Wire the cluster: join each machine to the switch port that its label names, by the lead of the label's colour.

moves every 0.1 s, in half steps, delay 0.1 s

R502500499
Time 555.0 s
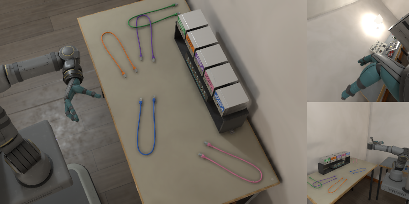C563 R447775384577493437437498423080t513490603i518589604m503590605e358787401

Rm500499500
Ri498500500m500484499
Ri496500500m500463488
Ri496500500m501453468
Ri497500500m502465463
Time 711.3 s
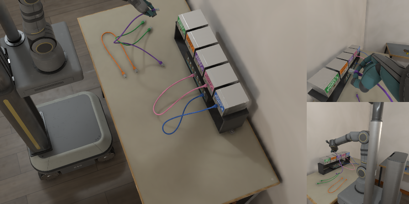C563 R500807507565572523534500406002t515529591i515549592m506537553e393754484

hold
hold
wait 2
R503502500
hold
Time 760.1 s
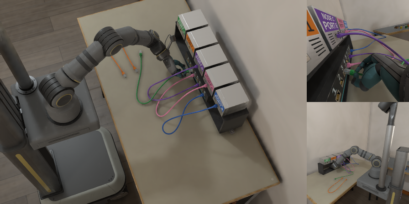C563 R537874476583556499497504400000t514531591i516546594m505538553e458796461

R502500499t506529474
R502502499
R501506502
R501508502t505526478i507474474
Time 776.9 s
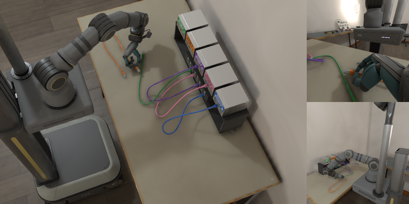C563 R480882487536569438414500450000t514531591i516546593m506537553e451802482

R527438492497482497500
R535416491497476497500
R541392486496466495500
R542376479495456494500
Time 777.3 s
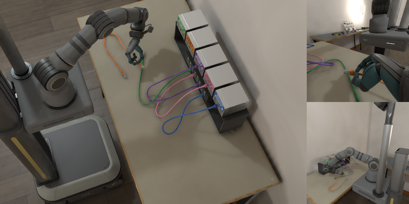C563 R486869486545568442421500439000t514531591i516546593m506538553e448793479

R532366467492444491500e439384461
R518368457491434489500
R500388449492426488500
R492418446492422488500
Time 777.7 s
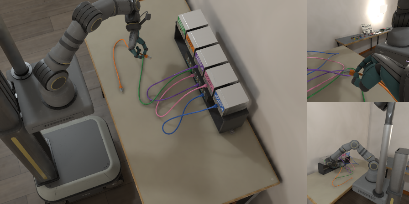C563 R491847480568562461449501414000t514531591i516546593m506538553e436772470

R495446451494420487500
R510464460495420486500
R541474477500420484500
R571486493501424486500
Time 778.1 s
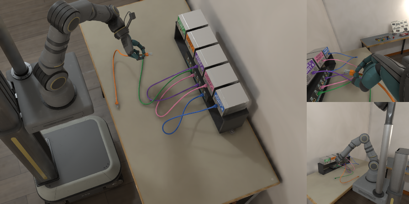C563 R493838474584555498496501400000t514531591i516546593m506538553e421759457

R591524510501434489500
R597566519501450492500
R592604523500464494500
R585620524502472496500
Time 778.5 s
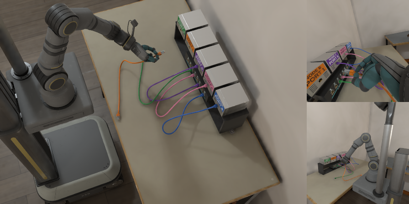C563 R509846478583550526530501405000t514531591i516546593m506538553e428762458

R577622520502476496500
R573616519503480495500
R563594517505484493500
R553570515505488493500
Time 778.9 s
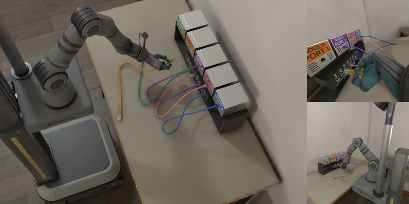C563 R521866482580547538542501409000t514531591i516546593m506538553e444776466

R543546510505492493500
R536534508505494493500
R529524506505496496500
R522518504505496496500
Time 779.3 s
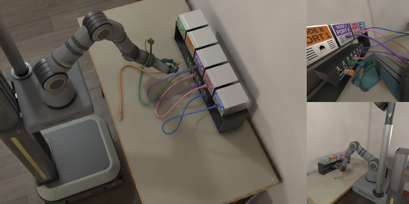C563 R528873484580543542546502411000t514531591i516546593m506538553e450784468

hold
R506504500
hold
R502500499
hold
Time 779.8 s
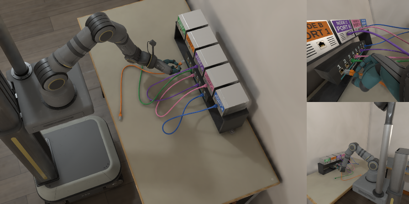C563 R529874485580542544547502412000t514531591i516546593m506538553e451786469

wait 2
R505500503498502504500
R512498508497504508500
R515498511
R515498508
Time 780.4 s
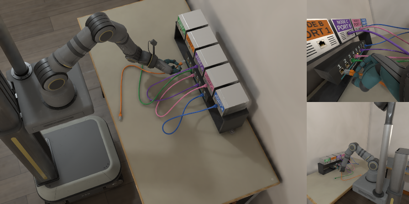C563 R531874486579545542546502411000t514531591i516546593m506538553e451786469

R512500505
R513500502
hold
hold
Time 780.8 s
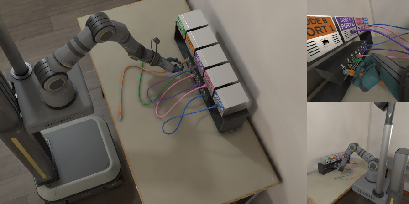C563 R533874487579546541545502411000t514531591i516546593m506538553e452786469

hold
hold
hold
R502502499
R500504497
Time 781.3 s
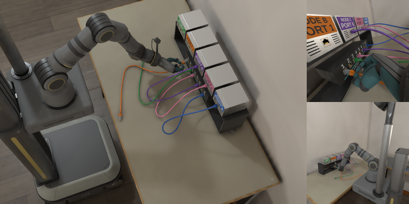C563 R533874487579545541545502411000t514531591i516546593m506538553e452786469

R502506496
R503506497
R503506497
R503504497
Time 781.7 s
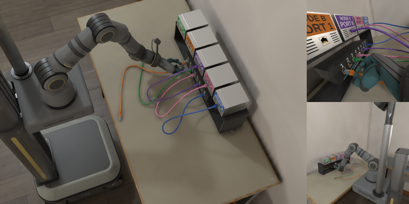C563 R533875486579545541545503411000t514531591i516546593m506538553e452787469

R505502493
R505502490
hold
R503502495
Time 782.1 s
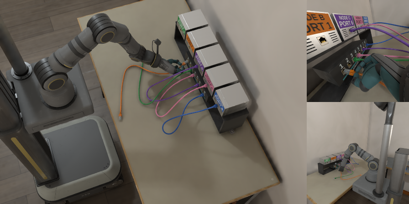C563 R534876486579545542546502411000t514531591i516546593m506538553e453788469

R503500495
hold
hold
hold
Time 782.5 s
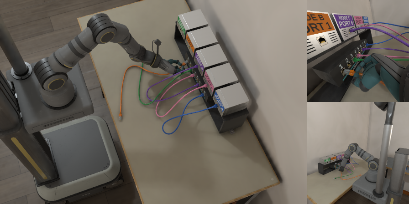C563 R534875485579545542546502411000t514531591i516546593m506538553e453787469

hold
R503500497500504506500
R502498499499508511500
R500496500498512515500
R498494501495516515500i508472470
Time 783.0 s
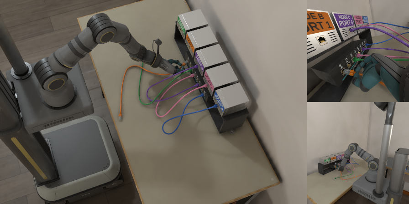C563 R534876485578548539543504410000t513532590i516546594m506538553e452786468

R498494501492516515500
R500494503490518516500
R500494503490516516500
R500494503490516516500
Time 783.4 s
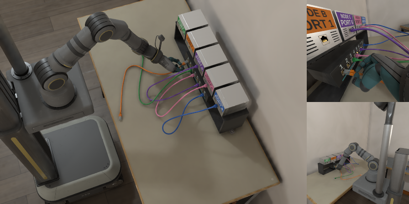C563 R533875486577557530534503406000t513532590i516546594m506538553e451786469

R500494503492516515500
R500494503493516517500
R503494503493516517500
R503494503493514517500
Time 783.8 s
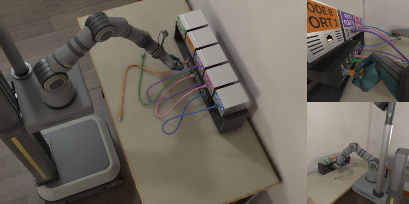C563 R533874486573565520525501403000t513532590i515546594m506538553e451786469

R503494503493514514500
R503494503495514512500
R503496503497512508500
R503496503498510507500
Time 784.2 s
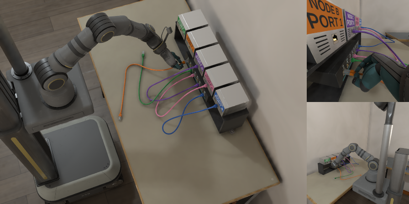C563 R533873487569571511517499402000t513532590i515546594m506538553e452788469

hold
hold
R503498500
hold
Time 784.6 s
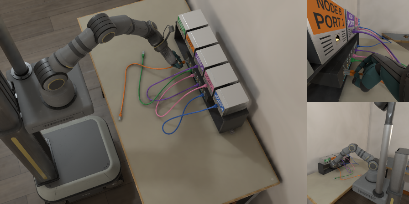C563 R532873487568573509514499401000t513532590i515546594m506538553e453788470

hold
R511498504500502500500
R518500505500504500500
R525500507
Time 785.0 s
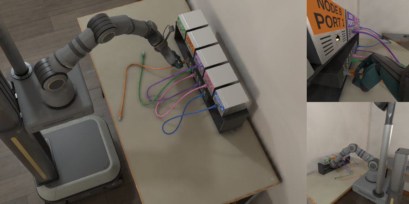C563 R533873487568573508514498401000t513532590i515546594m506538553e453789470

R528500507
R527500506
R527500506
hold
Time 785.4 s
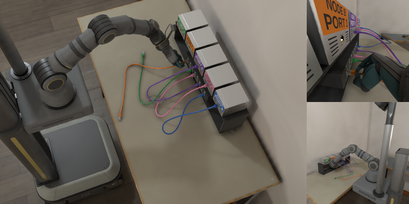C563 R534873488568573507512498401000t511533589i515548593m506538553e454791470

Rt508525479
R522502504
hold
hold
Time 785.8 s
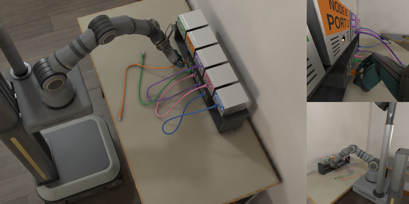C563 R535873488568573507512498401000t511534588i515549593m506538553e454792470

R507502499501500502500
R495502491
R492502491
hold
hold
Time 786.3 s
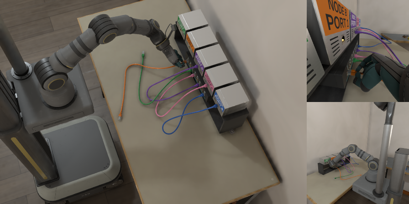C563 R534873488568573507513498401000t512534589i515548593m506538553e453790470

hold
R492502494500502500500t506521485i506475479
R488502492t502508496i502490495
R489502494t500500499i500501500
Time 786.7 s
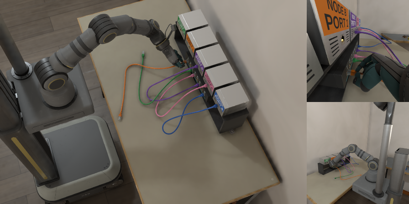C563 R534873488568573507512498401000t512533590i516547594m506538553e453790470

Rt500500499i500503500
R500502500t499499499i498504500
Rt500498500i499504500
R503500503t500494500i499506499m500500501
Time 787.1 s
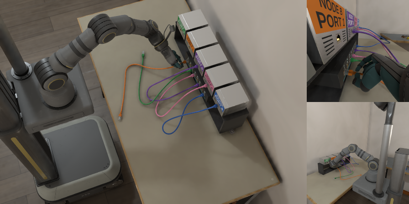C563 R533873487568573507512498401000t512532589i516550594m506538553e453790470

Rt501494501i499504499m500499505
Rt502496501i499502499m500500505
Rt502498501m500500505
Ri500500499m500500505
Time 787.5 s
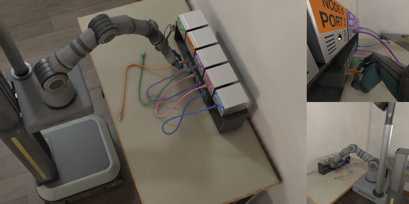C563 R533873488568573507512498401007t513526590i514554593m506537557e453790470

Rt501503500i500496499
R503498500t501505500i501494499
R505496503t501504500i501495500
Ri501495500
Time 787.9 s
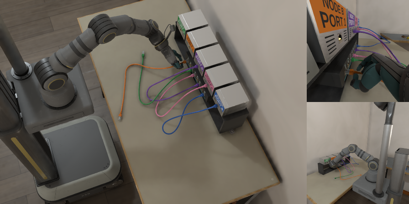C563 R533873488568573507512498401002t514529590i515550592m506537562e453790470

R504498502t500502500i499500500
Ri499501500
Rt501503500i500501500
Rt501503501
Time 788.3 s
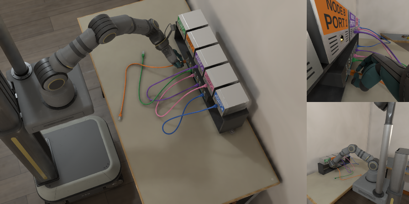C563 R534873489568573507512498401000t514531590i515549592m506537562e453790470

Rt501504501
Rt501504500
Rt501505496i501493496
R506500500500506500500t504515489i504482488m500500498
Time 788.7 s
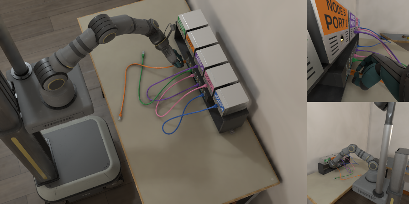C563 R533873489568573507512498401000t514534591i515550592m506537562e453790470

R508500501500510500500t505524479i506475478m500500497
R510500502500512500500t506526477i507475477
R513500502500512500500i507474477m500500497
R514502501i507474476
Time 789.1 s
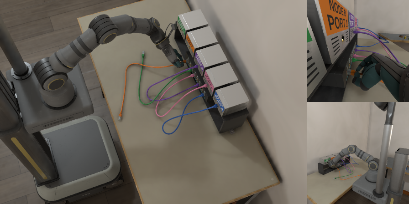C563 R534873489568573503507498400000t512534590i515549592m506537559e454793471

R515502502t509525479m500500497
R518504503
R521504506t509523482m500500498
R522504507t509523481m500500498
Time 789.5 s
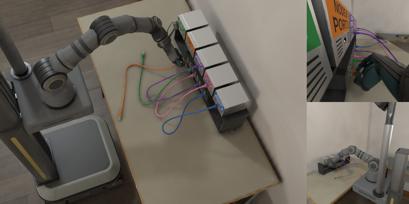C563 R535872489568573501503498400000t511536588i515550593m506537556e455795472

R522506507
R519506507t508520485i506476480m500501498
hold
hold
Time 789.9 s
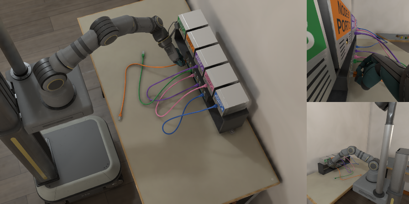C563 R536872489568573501504498400000t511540586i516546590m506538554e455795472

Rt509520484
Ri506475479
hold
Rt509520483
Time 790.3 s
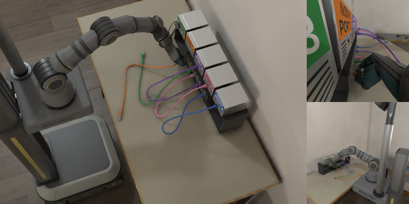C563 R536872489568573501504498400000t511540587i516547591m506538553e455795472

R515510505
R517510507
hold
R517510507
hold
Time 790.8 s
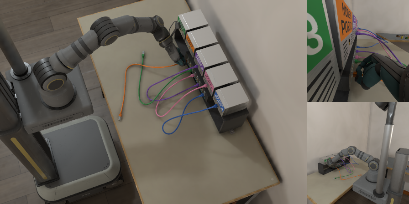C563 R537872489568573501504498400000t511540586i516547591m506538553e455796472

hold
hold
R511510504
R505510503
R500510500
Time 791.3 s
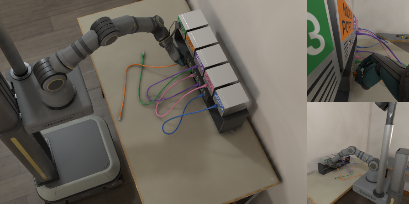C563 R537872489568573501504498400000t511540587i516546591m506538553e455795472

R497510500i506475478
R497510500
Rt509521481i506477479
hold
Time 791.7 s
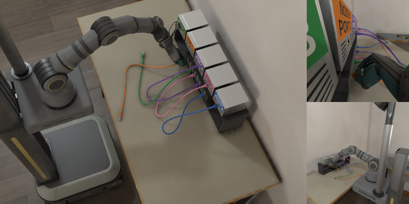C563 R537872489568573501504498400000t512541587i516543590m506538553e455794471

hold
R501504502t508518484i505480482
R504500499t506505495i502493494m500499504
R505498496t502489503i498511504m500500505
R502496499t501484505i497516506m500499505
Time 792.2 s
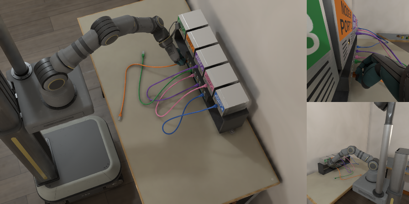C563 R537872489568573501504498400000t510541586i517537586m506537555e455794471

R497492500t503486505
R492482499m499500502
R482466492t504492502m499500502
R468448485t503497501
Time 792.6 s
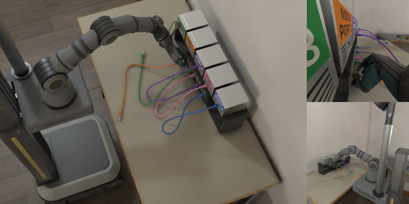C563 R536870489568573501504498400004t513527590i515552591m505537559e454792471

R455434479m500500502
R449432478t500501500m500500502
R461452483
R479476492
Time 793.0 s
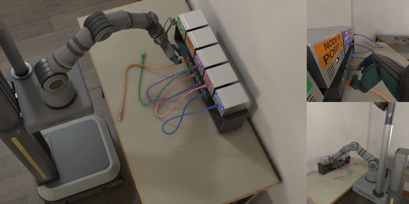C563 R529859486568573502504498400006t515526591i515553592m505537561e448780466

R495494497m500500501
hold
hold
R496484493500506500500t500497500i500503500
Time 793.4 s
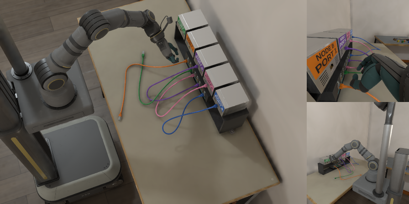C563 R527857485568573501504498400006t515526591i515553592m505536562e447779466

R491468487500510500500t500496500i500504500
R481442479500518500500t500497500
R474424470500524500500
R462408456500534503500
